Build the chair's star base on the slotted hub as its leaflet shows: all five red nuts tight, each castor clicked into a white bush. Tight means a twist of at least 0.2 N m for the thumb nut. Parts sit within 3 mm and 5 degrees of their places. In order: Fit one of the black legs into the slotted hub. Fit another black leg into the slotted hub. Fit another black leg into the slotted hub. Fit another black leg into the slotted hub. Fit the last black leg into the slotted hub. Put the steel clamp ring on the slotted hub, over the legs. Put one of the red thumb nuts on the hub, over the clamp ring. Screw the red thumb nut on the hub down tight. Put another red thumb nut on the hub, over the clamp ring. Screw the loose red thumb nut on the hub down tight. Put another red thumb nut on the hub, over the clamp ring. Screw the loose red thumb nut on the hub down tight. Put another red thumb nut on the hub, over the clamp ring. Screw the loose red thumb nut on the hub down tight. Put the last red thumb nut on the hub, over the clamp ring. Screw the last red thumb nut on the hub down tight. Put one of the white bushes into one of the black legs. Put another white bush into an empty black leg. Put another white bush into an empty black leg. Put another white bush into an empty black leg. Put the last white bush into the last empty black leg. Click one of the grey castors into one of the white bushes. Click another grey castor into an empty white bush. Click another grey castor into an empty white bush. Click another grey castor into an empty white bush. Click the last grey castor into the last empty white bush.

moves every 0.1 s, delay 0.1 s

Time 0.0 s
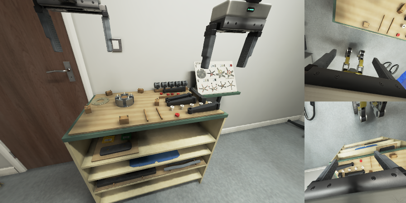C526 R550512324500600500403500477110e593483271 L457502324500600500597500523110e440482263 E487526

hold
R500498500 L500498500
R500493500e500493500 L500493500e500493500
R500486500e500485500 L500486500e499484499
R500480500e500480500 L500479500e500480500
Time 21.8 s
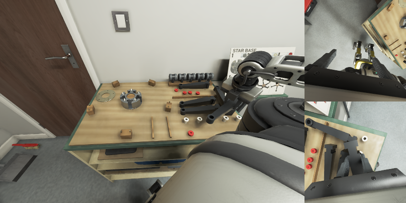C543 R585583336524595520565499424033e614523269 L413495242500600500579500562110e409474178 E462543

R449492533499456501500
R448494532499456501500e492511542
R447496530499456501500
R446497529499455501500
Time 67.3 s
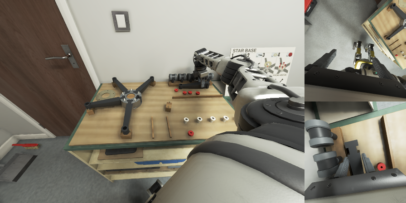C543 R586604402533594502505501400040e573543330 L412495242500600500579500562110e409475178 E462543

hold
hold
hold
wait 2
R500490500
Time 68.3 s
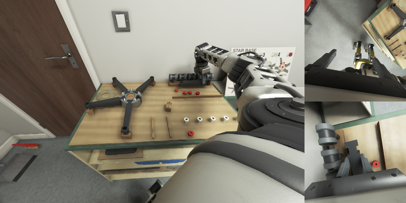C544 R584593399532594505514501401033e582539325 L413495241500600500579500562110e409475178 E462543

R479470469499478502500
R472474466498473502500
R461479467498467502500
R451485468498461502500
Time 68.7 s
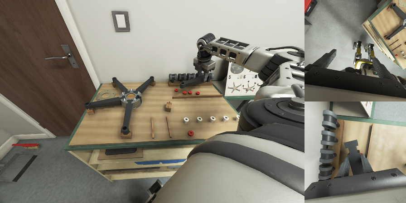C543 R574583387527595515545501411033e593534317 L412495242500600500579500562110e409475178 E462543

R445490470498458502500
R443494472497457502500
R442496473497457502500
R441498473497457501500
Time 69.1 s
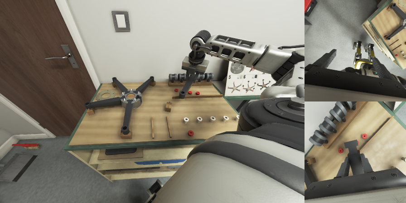C543 R551579374513596525589500455033e597531312 L412495242500600500579500562110e409475178 E462543

R440499474497457501500
R440501475497456501500
R440502477497456500500e479507521
R440503478497455499500e473508524
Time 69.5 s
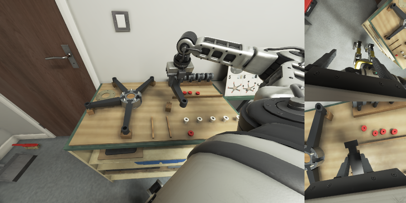C543 R521579361494597522596500527033e590535319 L413495242500600500579500562110e409474178 E462543

R439505482497453499500e466508526
R441509487497453499500
R445513496498454499500
R453516503499458498500
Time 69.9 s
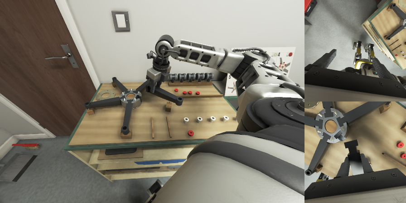C543 R499582356485598512562500579033e578537328 L412495242500600500579500562110e409475178 E462543

R468515508500470499500
R483512509500483499500
R495506506500493500500
R500501502500498500500
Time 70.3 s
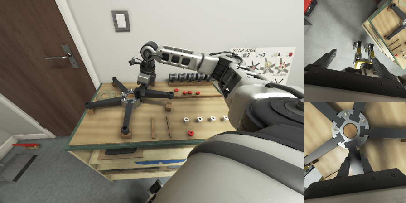C543 R486588359483598504526500596033e564542334 L413495242500600500579500562110e409474178 E462543

hold
hold
hold
R500499500
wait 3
R500501500
R500502500
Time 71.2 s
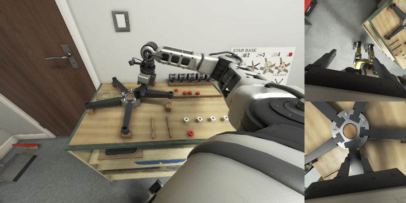C543 R486588359483598504526500596033e564542334 L412495242500600500579500562110e409475178 E462543

R500503500
R500504500
R500505499
R500505499
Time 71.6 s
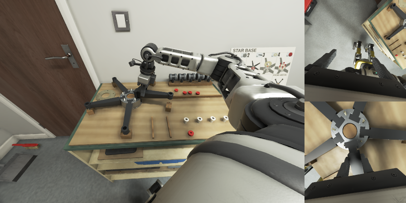C543 R486589359483598504526500596033e564542334 L412495242500600500579500562110e409475178 E462543

R501505500
R501505500
R500506500
R500505500
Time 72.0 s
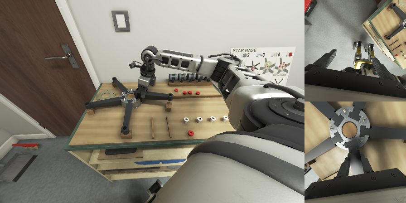C543 R486592359483598504526500596033e564543334 L412495242500600500579500562110e409475178 E462543

R500505500
R500505500
R500505500
R500505500
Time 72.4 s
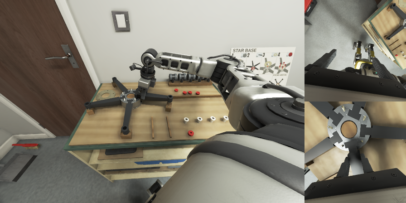C543 R486595359483598504526500596033e564544333 L412495242500600500579500562110e409475178 E462543

R500505500
R500505500
R500505500
R500505500
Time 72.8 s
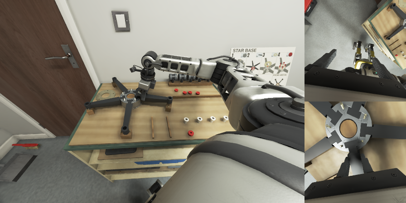C543 R486597359483598504526500596033e564545333 L412495242500600500579500562110e409475178 E462543

R500505500
R500505500
R500505500
R500505500
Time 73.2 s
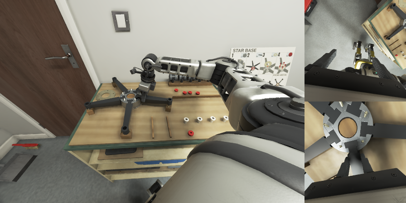C543 R486600359483598504526500596033e564546333 L412495242500600500579500562110e409475178 E462543

R500505500
hold
hold
R500500500500500500513
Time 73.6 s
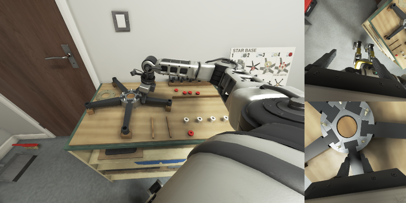C543 R486601359483598504526500596033e564546333 L412495242500600500579500562110e409474178 E462543

hold
hold
hold
hold
R500493500
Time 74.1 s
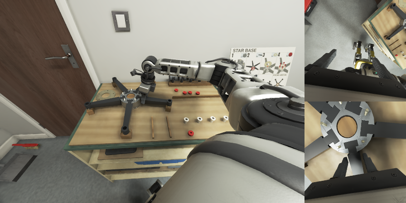C543 R486601359483598504526500596046e564546333 L412495242500600500579500562110e409475178 E462543

R500484500
R502471496
R505461490
R509456484
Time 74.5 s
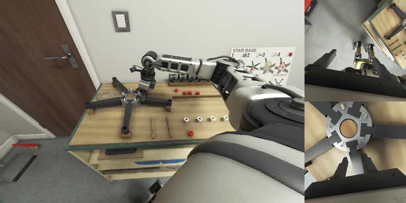C543 R487594358483598504526500596046e564544333 L412495242500600500579500562110e409475178 E462543

R513456478
R512464479
R508475485
R504487492
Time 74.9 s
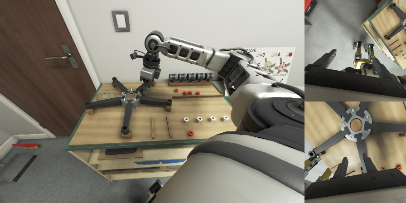C543 R492575350483598505526500596046e570538332 L413495241500600500579500562110e409475178 E462543

R502495497
hold
hold
hold
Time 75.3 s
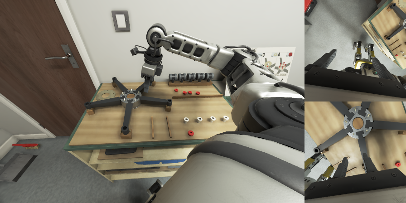C543 R493573348483598504526500596046e570537332 L412495242500600500579500562110e409475178 E462543

B500500506
B500500519
R499500500 B500500536
B500500551
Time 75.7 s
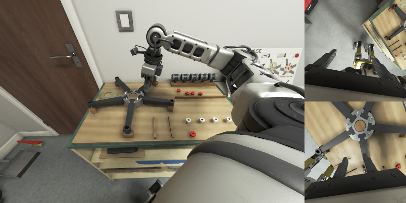C543 R491573348483598504525500597046e570537332 L412495240500600500578500563110e409474178 E462543

R498500499 L499500499 B500500561
B500500565
L500500499 B500500564
B500500558
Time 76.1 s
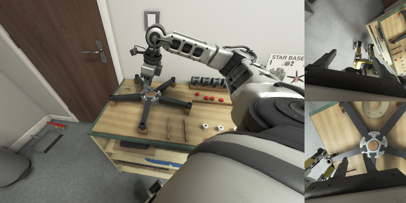C544 R492570351483599504523500597046e573535335 L416493241500600500577500564110e413472180 E462543

B500500548
B500500534
R501500501 B500500517
R502500501 L501500501
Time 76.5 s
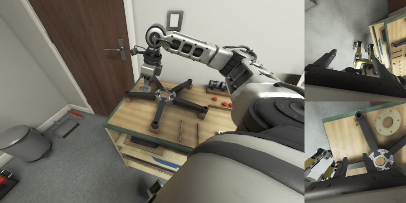C543 R492570351483599504525500597046e570535336 L414493243500600500578500563110e411472180 E462543

hold
L500500501
hold
hold
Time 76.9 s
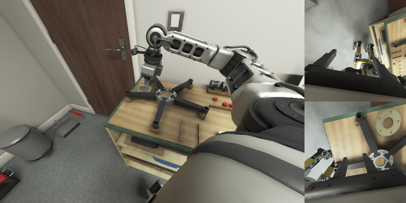C543 R493570351483598504525500597046e571535335 L414493244500600500578500562110e411472180 E462543

hold
E496500
E477499
E449498
E426497
E421497
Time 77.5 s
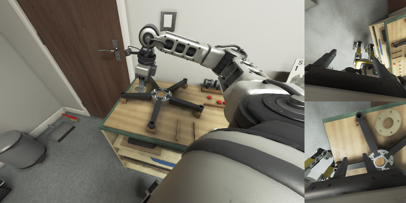C543 R487570351483598503520500598046e565535339 L414493239500600500575500566110e414472176 E457543

E439497
hold
hold
hold
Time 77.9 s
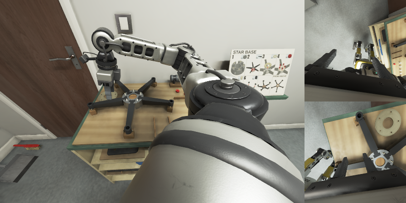C542 R449572341483598498491500600046e528537352 L412495213500600500552500585110e430474152 E441542

hold
hold
hold
R499499501500500500506
R496497507501497499500
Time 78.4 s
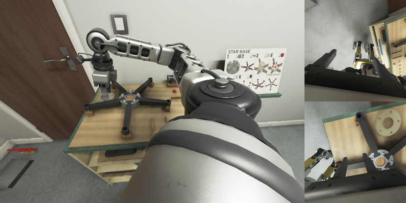C541 R451571340483598498489500599052e529536353 L416493211500600500550500586110e436473150 E440542

R491495514501494498500
R484492526502489497500
R478491536503484496500
R474498541503480495500
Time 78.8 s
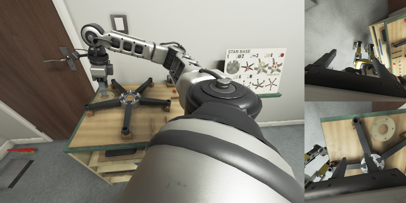C541 R445568348487599498476499597052e523535353 L416493211500600500550500586110e436473150 E440542

R474509542503478494500
R478526536503481494500
R482541529503486496500
R486550524502489498500
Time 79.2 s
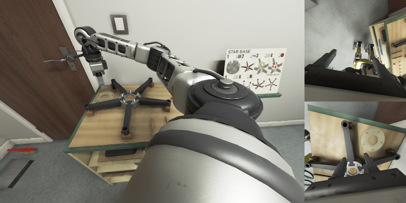C541 R434578366496600499447499585052e505536350 L416493211500600500550500586110e436473150 E440542

R488553520502491498500
R490551517501493498500
R492546514501495499500
R494536510501496500500
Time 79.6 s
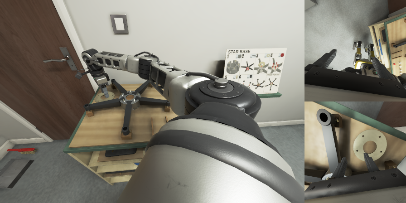C541 R430597373500600499439501579052e499541347 L416493211500600500550500586110e436473150 E440542

R496524506501497500500
R498512503
hold
hold
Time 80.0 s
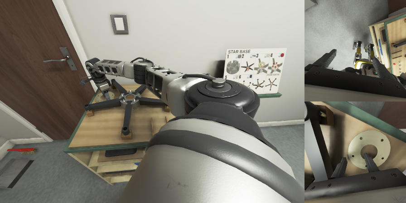C541 R429606375500600500436500577052e494545344 L416493211500600500550500586110e436473150 E440542

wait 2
R499501499
R498502498
R498503499500500499500
R499504500
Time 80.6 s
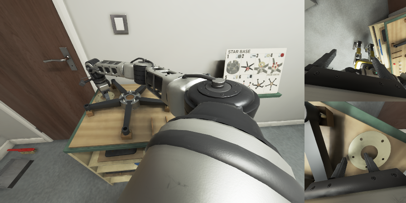C541 R428606375500600500436500577052e493546344 L416493211500600500550500586110e436473150 E440542

R500504500
R501505500
R500504500
R500503500
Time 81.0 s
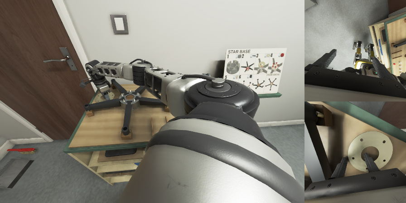C541 R428608375501600500436500577052e493546343 L416493211500600500550500586110e436473150 E440542

hold
hold
hold
R500500500500500500460
R500500500500500500460
